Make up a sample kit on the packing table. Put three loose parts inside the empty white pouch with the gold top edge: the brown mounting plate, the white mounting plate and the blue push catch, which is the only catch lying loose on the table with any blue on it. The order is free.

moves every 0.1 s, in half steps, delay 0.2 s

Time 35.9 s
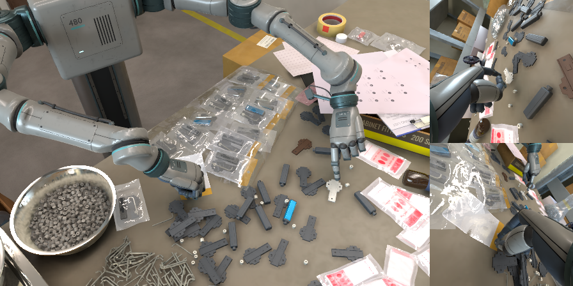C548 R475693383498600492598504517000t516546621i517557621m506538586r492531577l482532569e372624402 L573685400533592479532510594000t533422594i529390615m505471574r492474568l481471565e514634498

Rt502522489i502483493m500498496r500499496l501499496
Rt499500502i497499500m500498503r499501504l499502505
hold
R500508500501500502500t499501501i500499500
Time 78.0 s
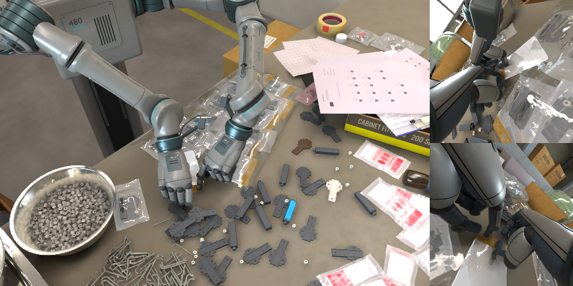C548 R473697381502599490521490403001t518533604i519562605m507536587r492531578l482532571e398598424 L495691394510599497577495564000t533422594i529390615m505471574r492474568l481471565e512627493

hold
Rt500496501i499503500 L502504499
R500504500t500495501 L502506499
R500496500 L500506500
R499488503
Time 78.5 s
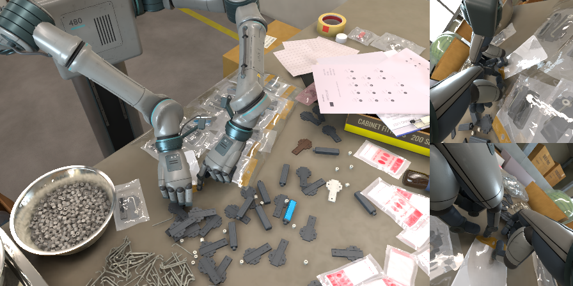C548 R473697381502599490521490403003t518532604i518564605m507536587r492531578l482532571e398598424 L495692394510599497577495564000t533422594i529390615m505471574r492474568l481471565e512627493

R500484504503502501500t500499501 Li500501501
R500484509507506501500t500502500
R502490514509506500500t500502499
R505496520508506503500
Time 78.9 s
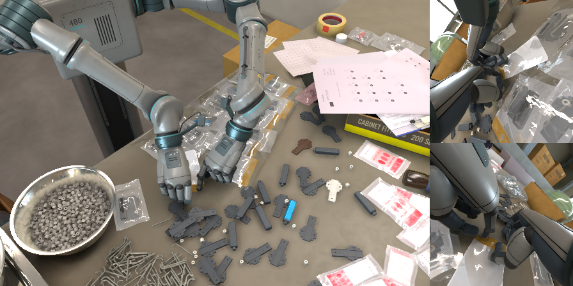C548 R473694382502600492519492402007t518528605i518565605m507536587r492531578l482532571e398596424 L495692394509600496577495564000t533422594i529390615m505471574r492474568l481471565e512627493

R507502519505504502500
R508506514
R507506506
R503502501
